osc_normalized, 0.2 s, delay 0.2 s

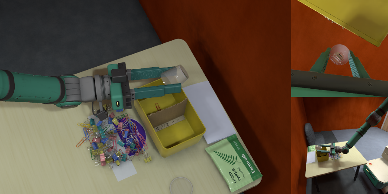R 752 -198 154, 96 -28 5, 28 90 -34, 56. Camera 371 -685 1224, 24 39 -89, 91 -41 7

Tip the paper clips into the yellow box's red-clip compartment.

[0.000, 0.000, 0.000, 0.000, 0.000, 0.000, 0.17]
